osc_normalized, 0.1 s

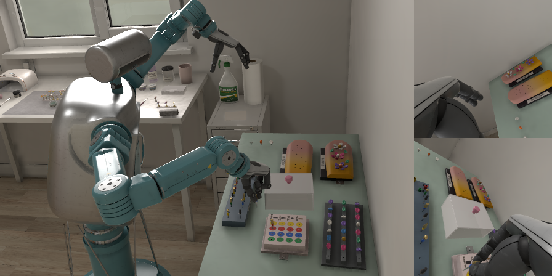R 521 -382 114, 5 3 -100, 88 46 6, 0, tips 15 35 125, 17 52 126, 6 44 68. L 522 84 337, 0 0 -100, -100 0 0, 96, tips 15 12 123, 21 -106 124, 4 -106 125. Base. Camera 340 -1501 879, 4 89 -45, 99 -10 -9

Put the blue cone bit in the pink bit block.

[0.071, -0.110, 0.003, 0.000, 0.000, 0.000, 1.00, 0.000, 0.000, 0.000, 0.000, 0.000, 0.000, 0.000, 0.000, 0.000, 0.000, 0.000, 0.000, 0.000, 0.000, 0.000, -1.00, 0.000, 0.000, 0.000, 0.000, 0.000, 0.000, 0.000, 0.000, 0.000, 0.000, 0.000, 0.000]
